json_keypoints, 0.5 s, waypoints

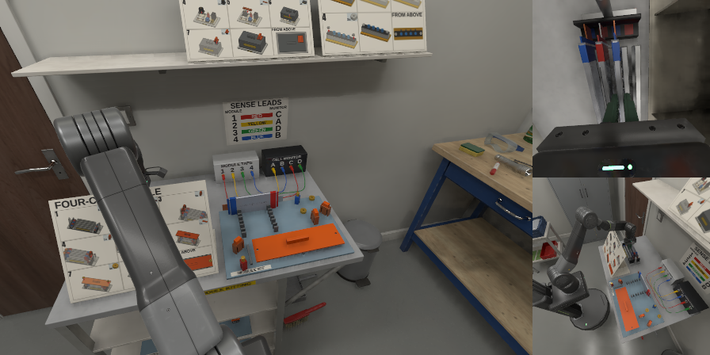R 696 121 98, 0 0 -100, -99 16 0, 10. Base. Camera -85 -32 711, 75 -30 -58, -37 -93 0
{"arm": {"points": [696.4, 120.6, 218.5, 710.9, 118.5, 98.4, 681.8, 123.3, 98.5]}, "base": [0.0, 0.0, 0.000]}

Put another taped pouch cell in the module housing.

{"arm": {"points": [695.0, 119.1, 210.6, 705.7, 119.0, 90.6, 685.9, 122.2, 90.5]}, "base": [0.0, -0.1, 0.000]}
